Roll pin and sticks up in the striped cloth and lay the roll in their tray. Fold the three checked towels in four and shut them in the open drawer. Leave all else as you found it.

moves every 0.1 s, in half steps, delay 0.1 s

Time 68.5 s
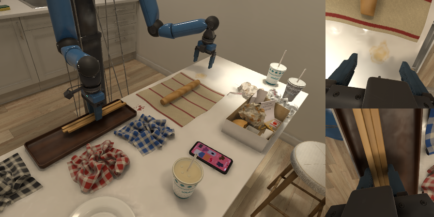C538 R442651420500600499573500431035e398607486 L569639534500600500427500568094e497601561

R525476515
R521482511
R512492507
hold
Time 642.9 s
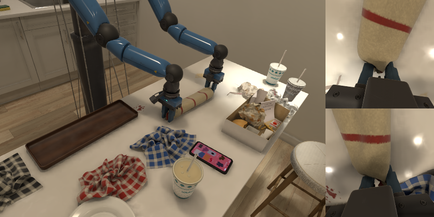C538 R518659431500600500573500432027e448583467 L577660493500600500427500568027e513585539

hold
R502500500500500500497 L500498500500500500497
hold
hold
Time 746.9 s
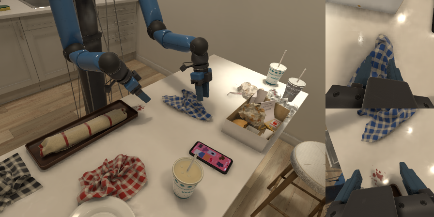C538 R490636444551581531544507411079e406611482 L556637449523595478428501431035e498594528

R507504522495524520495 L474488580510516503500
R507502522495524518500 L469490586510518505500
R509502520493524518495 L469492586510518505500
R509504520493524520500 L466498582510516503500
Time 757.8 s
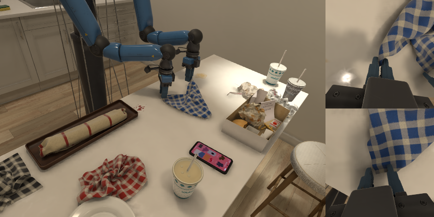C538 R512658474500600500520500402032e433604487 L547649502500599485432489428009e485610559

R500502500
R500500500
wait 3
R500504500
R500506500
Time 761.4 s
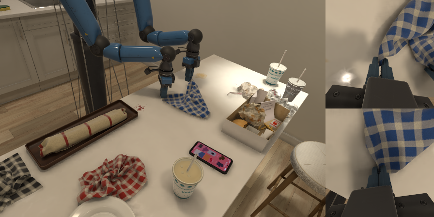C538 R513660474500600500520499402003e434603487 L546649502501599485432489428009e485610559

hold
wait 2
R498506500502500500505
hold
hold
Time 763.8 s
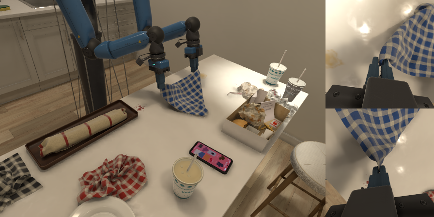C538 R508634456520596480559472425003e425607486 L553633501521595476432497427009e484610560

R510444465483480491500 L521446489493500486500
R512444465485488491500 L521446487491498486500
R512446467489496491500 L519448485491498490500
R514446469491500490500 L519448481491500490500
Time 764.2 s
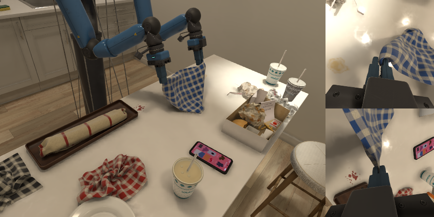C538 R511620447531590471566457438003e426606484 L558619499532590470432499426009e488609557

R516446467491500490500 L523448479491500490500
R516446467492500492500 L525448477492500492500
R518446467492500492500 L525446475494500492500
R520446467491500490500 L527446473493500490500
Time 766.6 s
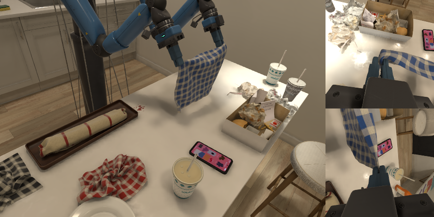C538 R522591430545579458558438446003e441598476 L573590483545578458432499426009e502600544

R477496519 L481496521
R466492530498500498500 L470494532
R458492536 L460494538500500498500
R456494536 L458494540
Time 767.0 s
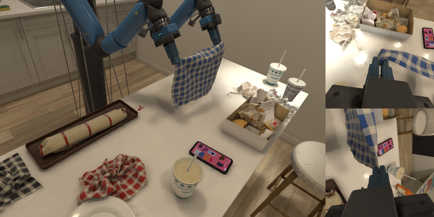C538 R517590434546578458557438447003e436601479 L568589488545578457432499426009e499603548

R458494534 L462496536
R464496532 L466500534500500500500
R468500530498500500500 L468500530
R469502528498500498500 L470500530498500500500
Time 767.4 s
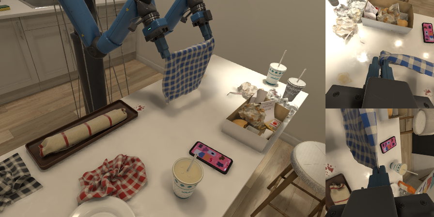C538 R508589442546578457557437447003e431604483 L559589496546578457432500426009e493606552

R467502528 L472502530
R469500526 L471502528
R471500526 L471502526500500498500
R473504523 L473504525
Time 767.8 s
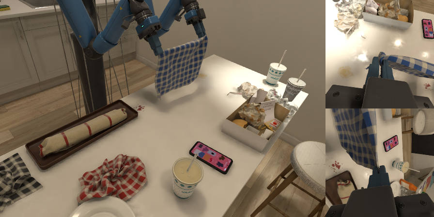C538 R501589448547577457556436448003e425607486 L553589503546577456432499426009e488609557

R477504521 L477504521
R483504515 L485502517
R489504511498500498500 L489502511
L494502504
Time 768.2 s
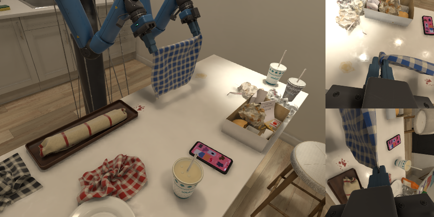C538 R497590452547577457556436448003e421608488 L549590507547577456432500426009e484610560

R498500502500500500500
hold
hold
hold
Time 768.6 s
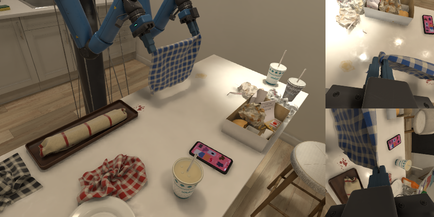C538 R496590452547577456556436448003e421608488 L548590507547577456432500426009e484610560

hold
hold
hold
hold
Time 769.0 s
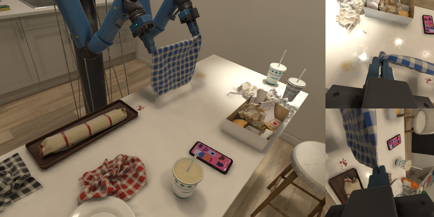C538 R496590452547577456556436448003e421608488 L548590507547577456432500426009e484610560

hold
hold
hold
hold
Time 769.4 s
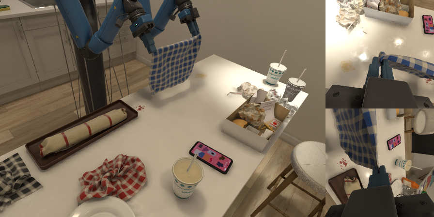C538 R496590452547577456556436448003e421608488 L548590507547577456432500426009e484610560

hold
hold
R506504494 L506506496
R511512489502500502500 L512512491502500502500
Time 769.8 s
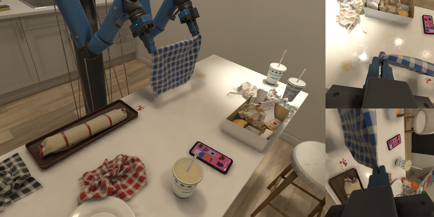C538 R496590452547577456556436448003e421608488 L548590507547577456432500426009e484610560

R517520483504500504500 L517520487502500504500
R523526479504500506500 L521526481504500504500
R525528477504500506500 L525528479504500504500
R525528477504500504500 L525526479504500504500
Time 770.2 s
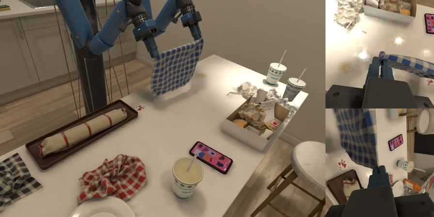C538 R501595448544579459558439446003e423608486 L552595504545579458432500426009e486610559

R523526477504500504500 L523526479504500506500
R523526479504500504500 L523526479504500504500
R523526479504500504500 L523528479504500504500
R523526479504500504500 L523528477504500504500
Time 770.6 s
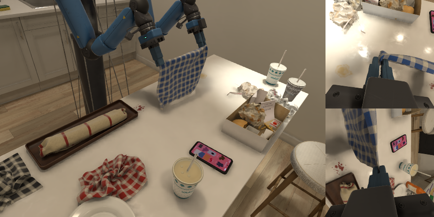C538 R505600444542582461560443444003e425607484 L557600499542582461432500426009e488609557

R523526479504500504500 L525526477504500504500
R523528477504500504500 L525526477504500504500
R525528477504500504500 L523526479504500504500
R525526479502500504500 L523526479502500504500
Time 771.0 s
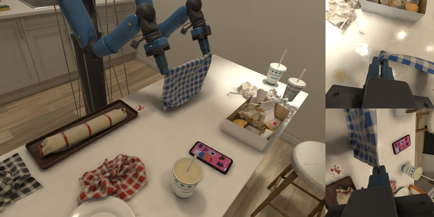C538 R511608438539585464562447442003e429605481 L563608493539585464432500426009e492607553

R523526479502500504500 L523526477502500506500
R523526479504500504500 L523526479504500506500
R523526477504500504500 L525526479504500504500
R523526477504500504500 L525526477504500502500
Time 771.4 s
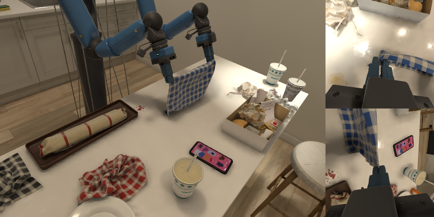C538 R517614433536587467564451440003e432603478 L569614489535587466432499426009e496605550

R525526477504500504500 L523526477504500504500
R525526477504500504500 L523526477502500504500
R525524479502500504500 L525526479502500504500
R523526479502500504500 L525524479504500504500
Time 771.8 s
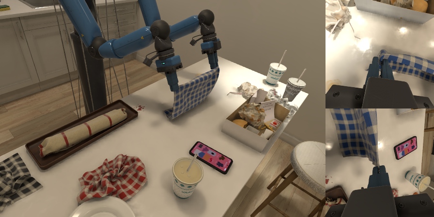C538 R522620428533589470565455439003e437600475 L574620483533589469432499426009e500602546

R523526477504500504500 L525524479
R523524477504500504500 L523524479502500502500
R519518483 L519520481502500504500
R513512489 L513512487502500502500
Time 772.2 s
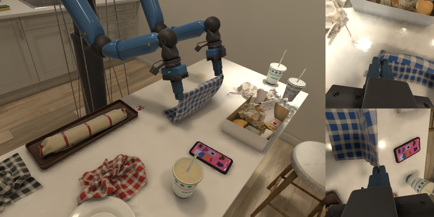C538 R528625423530591472566459438003e441596472 L580626478530591471432499426009e504599543

R506506496500500500500 L506506496
L500500500500500500500
R498498500
hold
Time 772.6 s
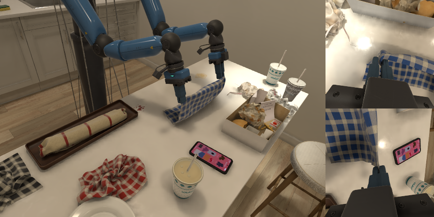C538 R529627422530591472566459438003e442596471 L581627477530591472432499426009e505598542

hold
hold
hold
hold
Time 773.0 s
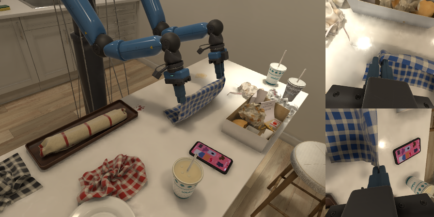C538 R529627422530591472566459438003e442596471 L581627477530591472432499426009e505598542

R496500504502500502500 L494502504
R492504506504500504500 L489504511502500502500
R489508511504500504500 L481508515504500504500
R485512513504500504500 L479512517504500506500
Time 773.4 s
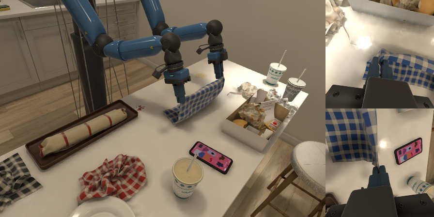C538 R528628423529592474567461437003e442596471 L579628479529592473432499426009e504599543

R483514515504500506500 L477514519504500506500
R483516515504500506500 L477514521504500506500
R483516515504500506500 L479516519506500506500
R481516515504500506500 L479518519506500506500
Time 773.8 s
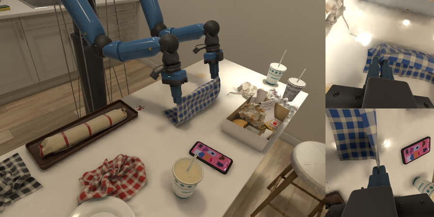C538 R524631426525594477568466436003e440597472 L574631483525594476432499426009e501601545

R481518517506500506500 L479518519506500506500
R481520517506500506500 L479518519506500506500
R481520519506500506500 L479520517506500506500
R481520519506500508500 L481522517506500506500
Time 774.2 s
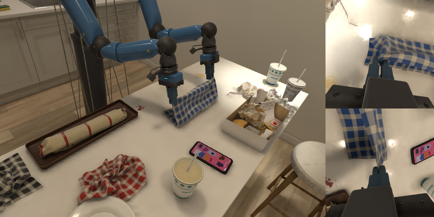C538 R521635429522596480570471435003e438599473 L570635486521596480432500426009e499603547

R481522519506500508500 L481522517506500508500
R481524517506500508500 L483522517506500508500
R483524515506500508500 L485524515506500508500
R485524513508500508500 L485526513506500508500
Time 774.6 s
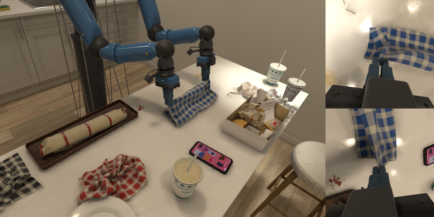C538 R516640433516598485571478433003e436600475 L566640490516598485432500426009e497604548

R487528513508500508500 L487528513508500508500
R489528511509500510500 L489528511509500510500
R492522508506500508500 L490522509506500508500
R494516506506500506500 L494516506504500506500
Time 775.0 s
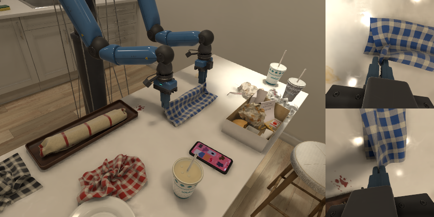C538 R514646436509599491572487432003e436600474 L563646493509599491432499426009e497604548

L496508504
hold
hold
hold
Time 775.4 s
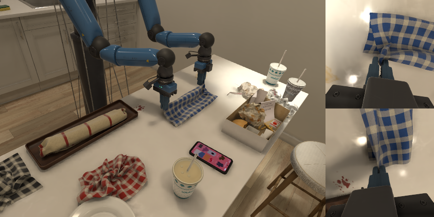C538 R513648436508599493573490432003e437600474 L562648494507599492432499426009e497604548

R500504500 L500504500
R500508502 L500508502
R498512504502500502500 L498512504502500502500
R498516504 L498516504
